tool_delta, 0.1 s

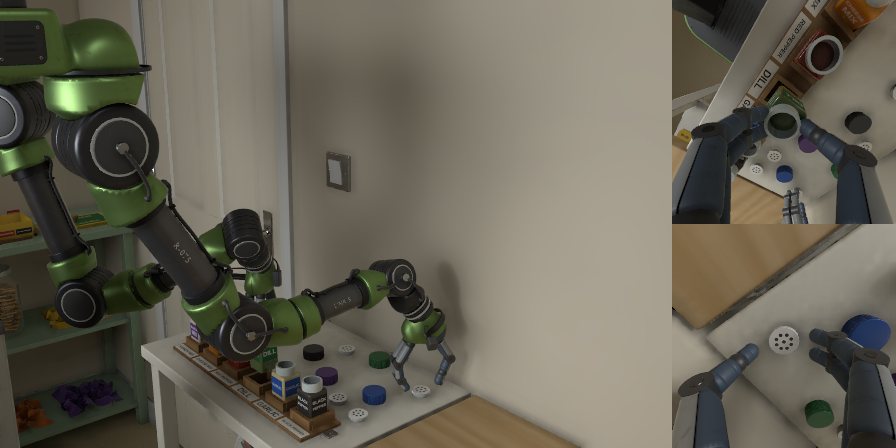R 167 712 1346, -2 100 0, -98 -2 -20, 55, tips 0 -37 145, 12 36 147, -12 35 146. L -155 617 1382, 0 100 -2, 32 2 95, 30, tips 0 24 145, 12 -24 147, -12 -23 146. Base. Camera 1596, 0 27 96, 100 1 0

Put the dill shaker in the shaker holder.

R500500500t500500500i500500500m500500500 L499493506500501502485t500489497i500511497m500509498 B500500500
